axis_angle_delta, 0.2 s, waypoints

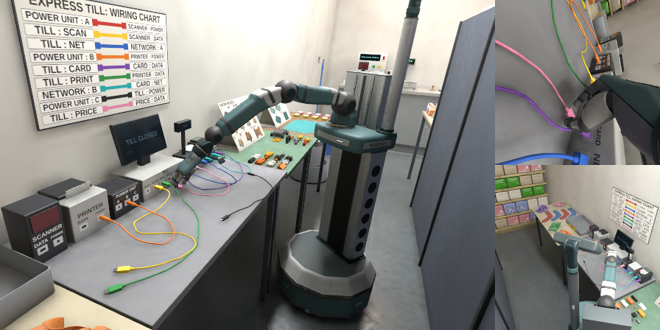R 848 -45 822, 21 -39 -90, 89 46 0, 16, tips 15 25 125, 15 68 126, 6 44 74. Base. Camera 1170 1052 1343, -46 -81 -36, -88 48 5

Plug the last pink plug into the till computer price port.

position: 0.1 0.3 0.4; rotation: -0.84 -0.51 0.16 0.2; gripper: 1.5; thumb: -0.2 0.1 0.0; index: 0.0 0.0 0.0; middle: 0.0 0.0 0.0
base: 0.0 0.0 0.0
